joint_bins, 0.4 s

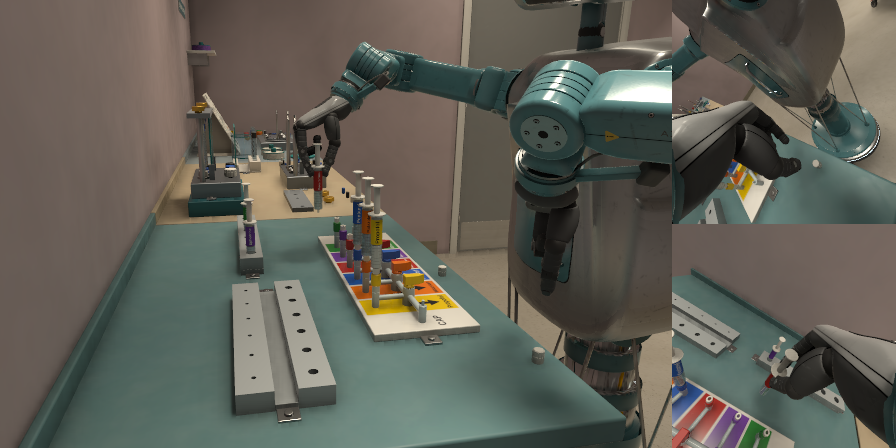R joints 115 51 -96 122 68 -64 78, 510 -129 176, 1 26 -97, 100 9 3, 2, tips 15 34 124, 17 58 126, 6 45 62. L joints 92 90 -79 136 126 -78 -72, 268 273 112, 0 0 -100, 41 91 0, 16, tips 15 -25 125, 16 -69 125, 6 -43 74. Torso joints 251. Base. Camera 573 833 335, -10 -96 -26, -99 10 0

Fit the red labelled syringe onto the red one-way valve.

131 96 131 149 114 106 181 0 128 128 128 128 128 128 128 128 128 128 128 128 128 128 128 128 42 128 128 128 128 128 128 128 128 128 128 128 128 128
